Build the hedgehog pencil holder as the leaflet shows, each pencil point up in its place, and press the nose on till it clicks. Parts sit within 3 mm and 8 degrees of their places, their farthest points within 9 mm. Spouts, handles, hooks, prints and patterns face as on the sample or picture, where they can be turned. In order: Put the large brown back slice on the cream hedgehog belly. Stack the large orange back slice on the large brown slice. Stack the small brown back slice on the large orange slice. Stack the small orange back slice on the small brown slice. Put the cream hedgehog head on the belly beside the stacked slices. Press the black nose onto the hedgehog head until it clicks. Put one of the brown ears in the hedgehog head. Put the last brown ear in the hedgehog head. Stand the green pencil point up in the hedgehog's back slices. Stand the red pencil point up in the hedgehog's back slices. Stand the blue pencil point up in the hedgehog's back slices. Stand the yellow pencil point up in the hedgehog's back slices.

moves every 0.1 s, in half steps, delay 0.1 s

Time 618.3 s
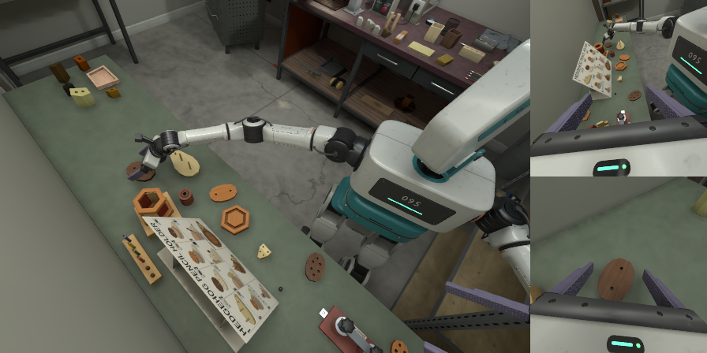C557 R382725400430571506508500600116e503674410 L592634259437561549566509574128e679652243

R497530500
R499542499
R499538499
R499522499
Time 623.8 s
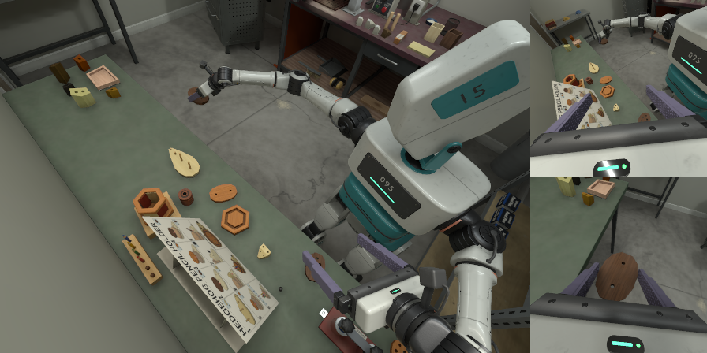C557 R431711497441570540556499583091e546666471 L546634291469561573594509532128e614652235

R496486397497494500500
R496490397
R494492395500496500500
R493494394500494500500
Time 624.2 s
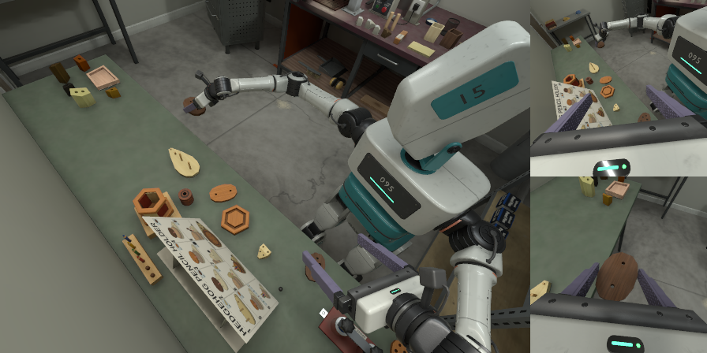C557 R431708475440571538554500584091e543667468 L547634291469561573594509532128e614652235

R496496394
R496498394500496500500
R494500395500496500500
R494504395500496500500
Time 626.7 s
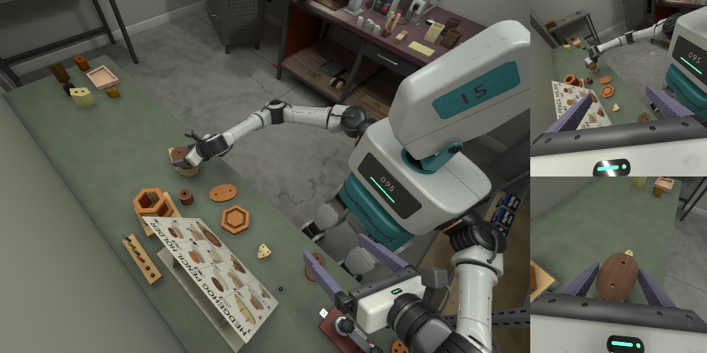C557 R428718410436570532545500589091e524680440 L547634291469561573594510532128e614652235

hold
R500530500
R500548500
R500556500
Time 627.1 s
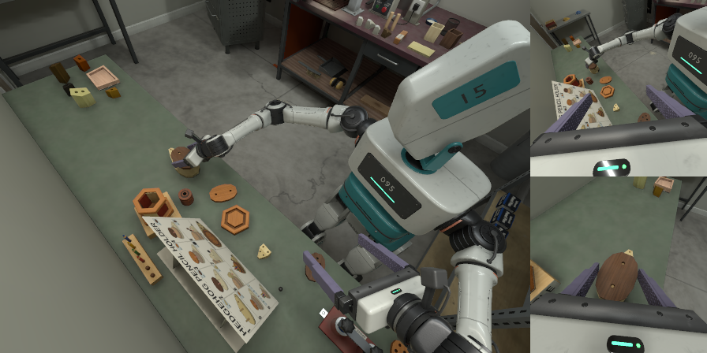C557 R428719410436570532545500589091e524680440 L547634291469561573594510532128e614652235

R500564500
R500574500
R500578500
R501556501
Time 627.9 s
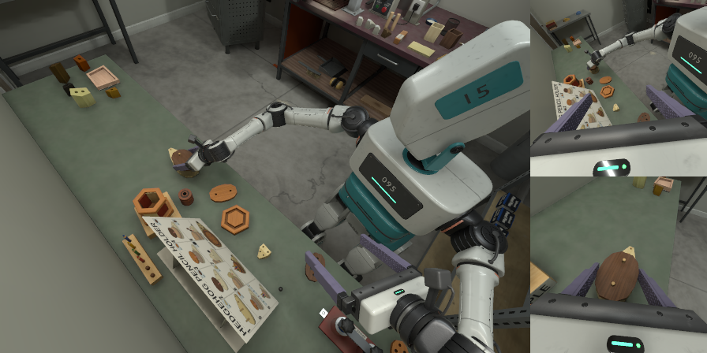C557 R428724409434567533546501589091e525682440 L548634291469560573594510532128e614652235

R499524501503500500500
R497514500504502501500e499492501
R497504500504502504500e494486500
R496496502504502504500
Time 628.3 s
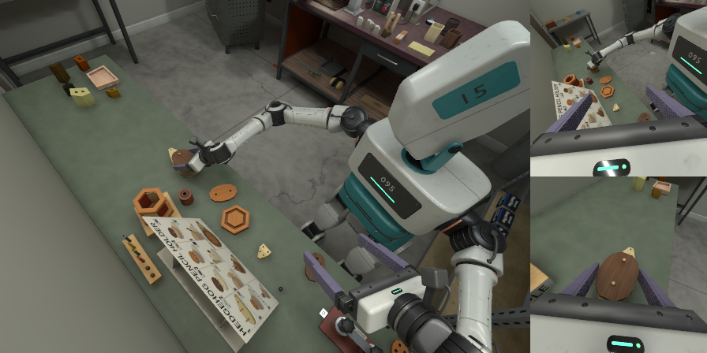C557 R428724410432565535546500589091e525682441 L547634291469561573594510532128e614652235

hold
R497496500
R500496500501500501500
hold
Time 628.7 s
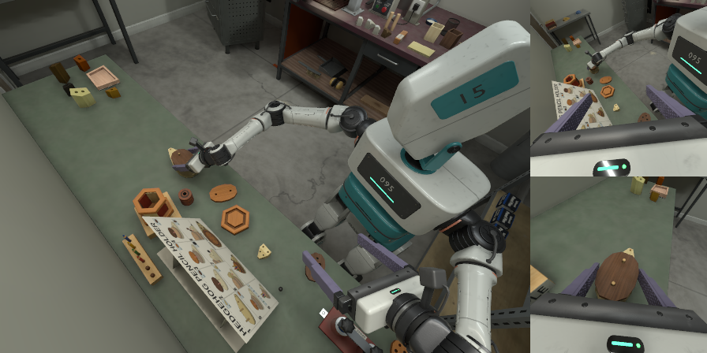C557 R427723410432563536547500588090e524681441 L546634291469561573594509532128e614652235

hold
R500498500500500503500
R500498500500502506500
R500500500500502506500
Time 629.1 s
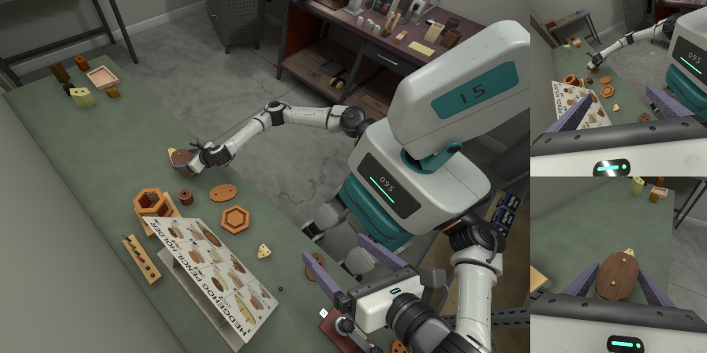C557 R427723410431562537547500588090e524681441 L546634291469561573594509532128e614652235

R500504500e499494501
R500510500501500501500e496488502
R500514500
R500520500
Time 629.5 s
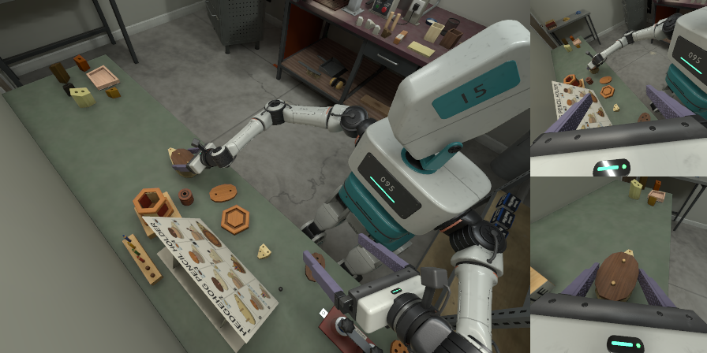C557 R427723410429560538548501588090e524680441 L547634291469561573594510532128e614652235

R500526500
hold
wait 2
R500516500501500499500
R500512500503500503500
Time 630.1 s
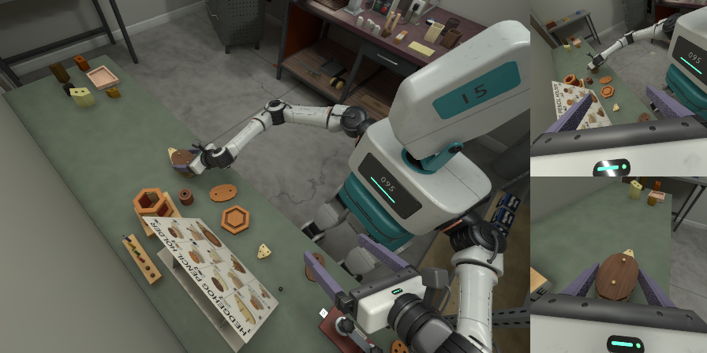C557 R427724410429559538548501588090e524680441 L547634291469560573594510532128e614652235

R500506500504500504500e499494501
R500500500504500504500e496488502
R501496499503500503500e496486502
R501494499502500504500e497488503
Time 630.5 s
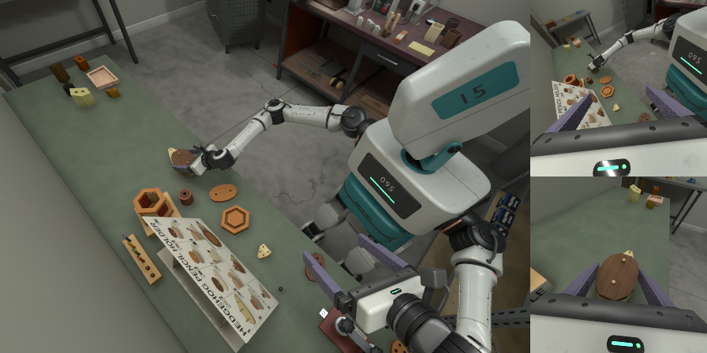C557 R427723410427556539548501588090e524679441 L547634291469561573594509532128e614652235

Re499492501
R500494500501500501500
hold
hold
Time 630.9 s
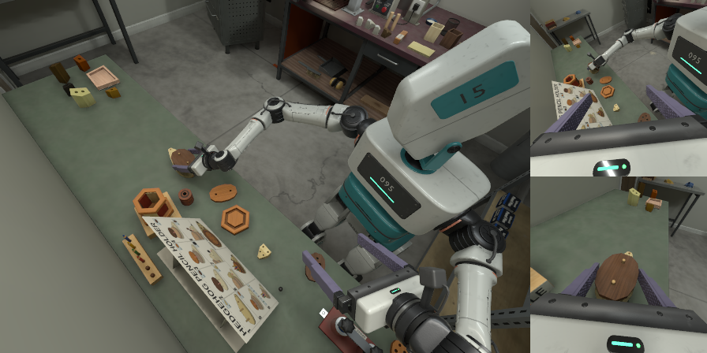C557 R427723410426555540548501588090e523677441 L546634291469561573594509532128e614652235

R500502500
R500508500
R501512499
R501516499
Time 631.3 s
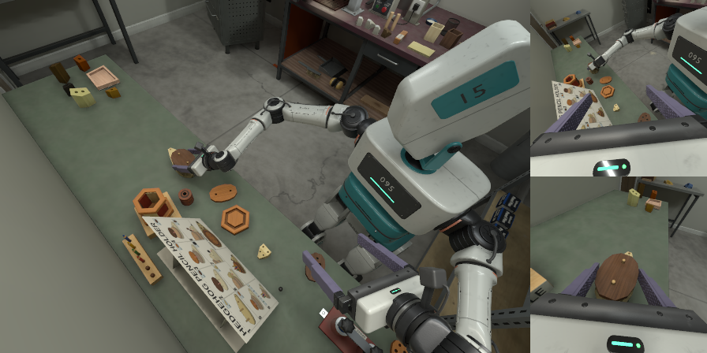C557 R427723410426554540548501588090e523677441 L547634291469561573594509532128e614652235

R501520499e499498499
R501526499e499496499
R503528500e499500499
R503532500
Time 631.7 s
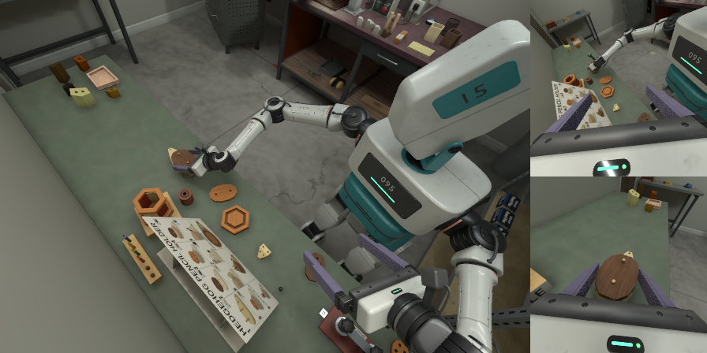C557 R427724410425553540548501588091e523677441 L547634291469561573594510532128e614652235

hold
R501534499
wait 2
R501524499
R501516499
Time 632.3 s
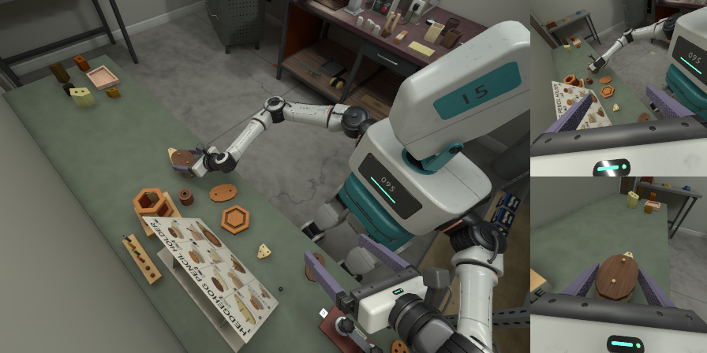C557 R427724410425552540548502588090e523677441 L547634291469560573594510532128e614652235

R501508499
R501502499500498494522
R501500499
hold
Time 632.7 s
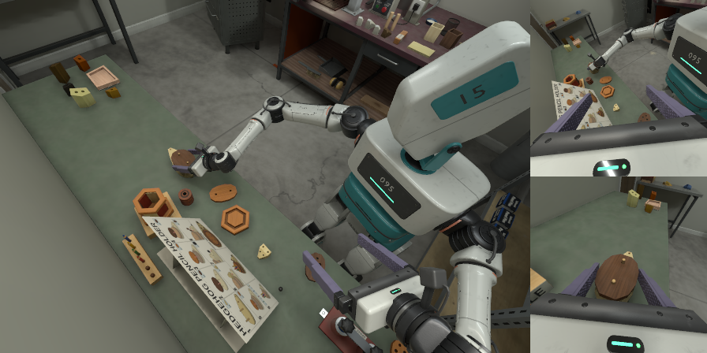C557 R427724410426553540548501588090e523676441 L546634291469561573594509532128e614652235

hold
hold
hold
hold
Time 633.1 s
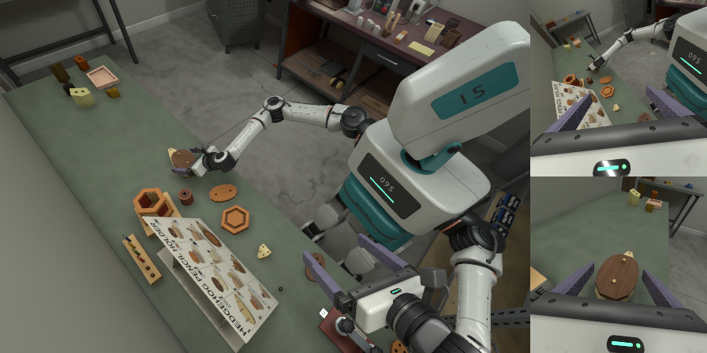C557 R427724409426554540547500588112e523676441 L546634291469561573594509532128e614652235

hold
R500478500500500500515
R499458501500498500500
R497458500497488497500
R497472497497476494500
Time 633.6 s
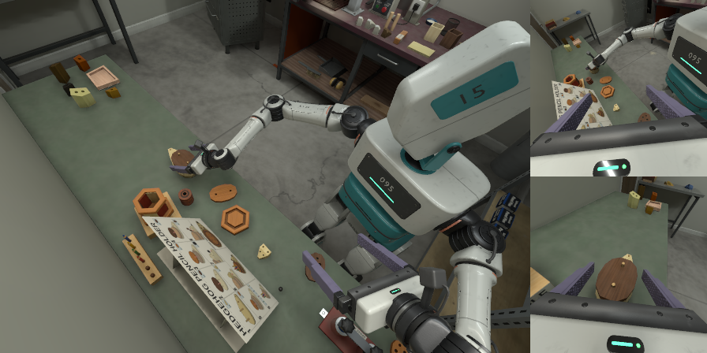C557 R427719409426554539547500588112e523674442 L546634291469561573594509532128e614652235

R497486497497468494500
R498498496497464492500
R498502496498464490500
R498500496498464493500
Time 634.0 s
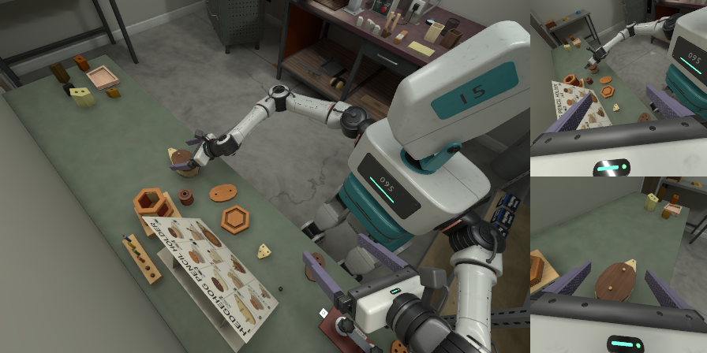C557 R427715409422559521526501596127e527669452 L546634291469561573594509532128e614652235

R498502496500464492500
R498502496498462490500
R498502496498462490500
R501500499501464490500
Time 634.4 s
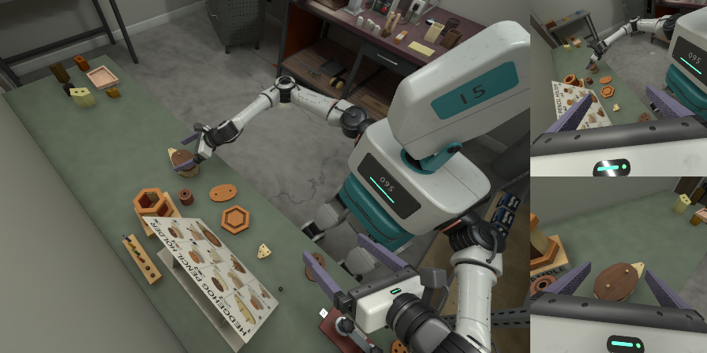C557 R426715408423564499499500600127e533665459 L546634291469561573594509532128e614652235

R503500497503464491500
R503500497501464493500
R503502497503462491500
R501500499504462493500
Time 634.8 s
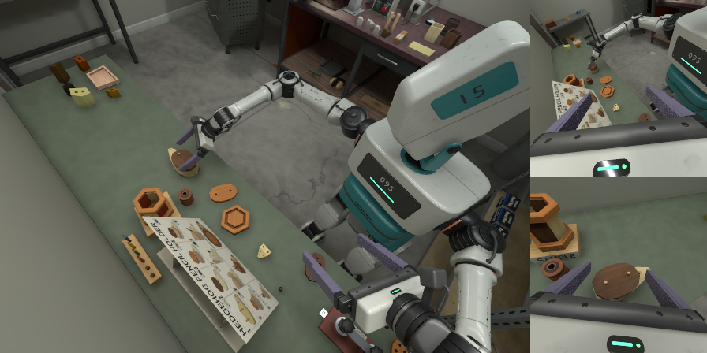C557 R427716407430569479472501596127e536662463 L546634291469561573594509532128e614652235

R503500497504462493500
R504502498505464491500
R504502498505464494500
R504500498505464494500
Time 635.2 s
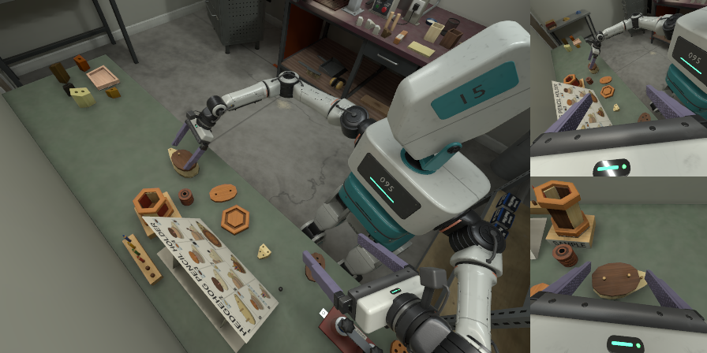C557 R427716407443573464447500585127e534662462 L547634291469561573594509532128e614652235

R504500498504472496500
R503500497503480497500
hold
hold
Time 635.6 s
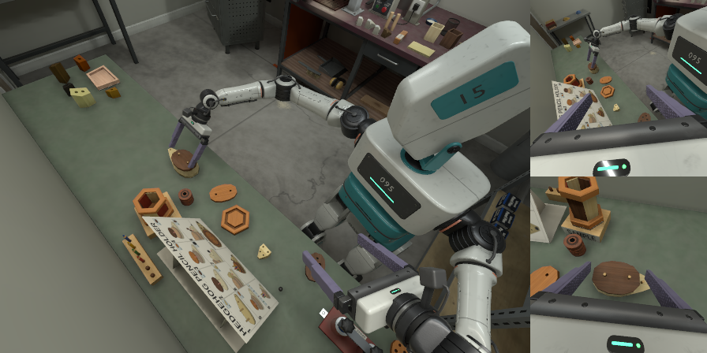C557 R428716407454576454430500571127e531664458 L546634291469561573594509532128e614652235

hold
R500506503498498496500
R501514501497498492500
R501520499497498492500
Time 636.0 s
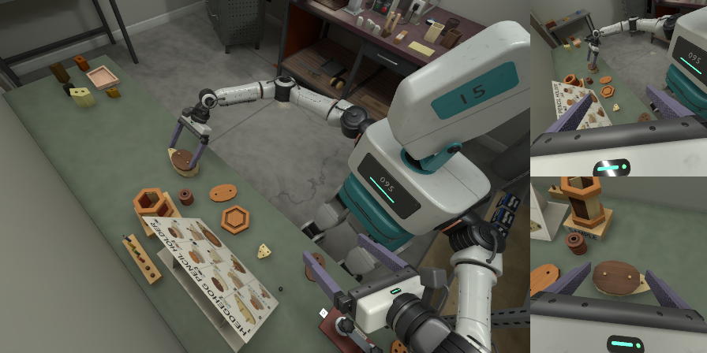C557 R428716407456577454429501570127e530664457 L547634291469561573594509532128e614652235

R500522500498498493500
R500522500
R500522500e497498497
hold
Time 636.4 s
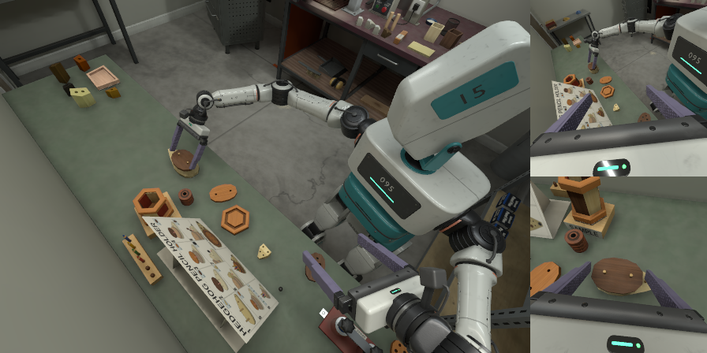C557 R428721407460578452428506569127e528666454 L546634291469561573594509532128e614652235

hold
hold
R500502500500500500460
R500502500500500500460
R500500500500500500460
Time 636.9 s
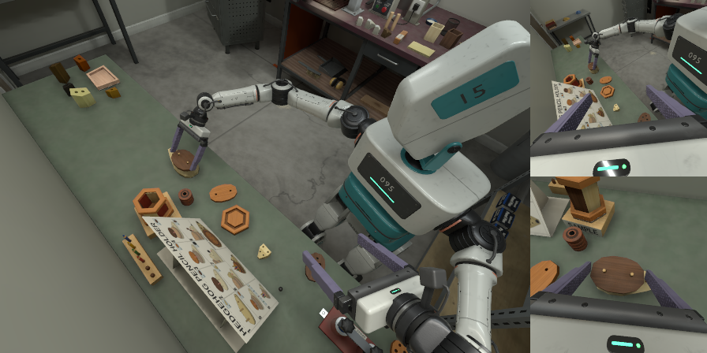C557 R428722407460578452428506569127e528665454 L546634291469561573594509532128e614652235

hold
hold
R500500500500500500490
R500500500500500500490
R500500500500500500490
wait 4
R500500500503500503500
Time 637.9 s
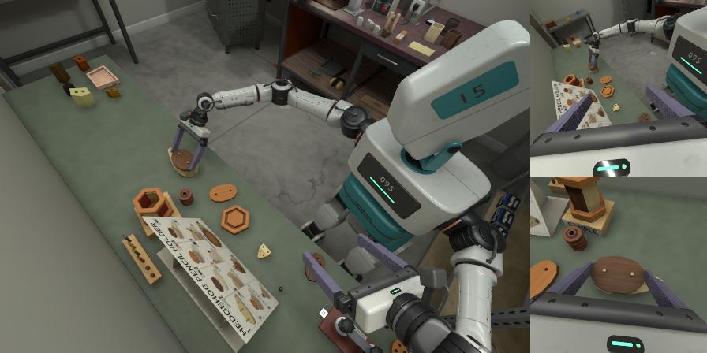C557 R428722407460578452428506569120e528665454 L546634291469561573594509532128e614652235

R500498500504502507500
R500500500504502507500
R500502500503500506500
R500508500503500503500
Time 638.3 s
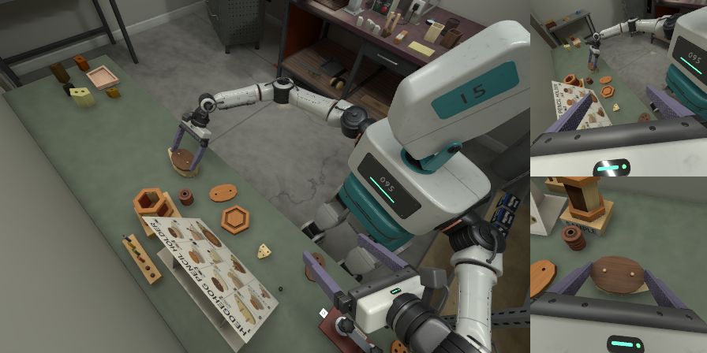C557 R428722407457578454429502570120e530665456 L547634291469561573594509532128e614652235

R500516500
R500524500
R500532500503500500500
R500538500
